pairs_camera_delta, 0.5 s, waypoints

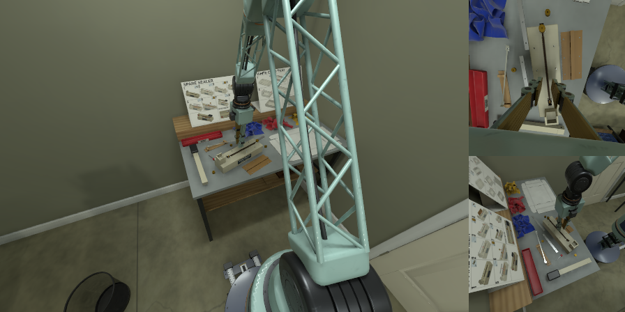R 32 -84 997, -2 72 70, 40 65 -65, 27. Camera 792, 0 -70 -71

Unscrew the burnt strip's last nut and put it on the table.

position x=+112 y=-45 z=+79 rotation rx=+0.7 ry=+7.7 rz=+6.6
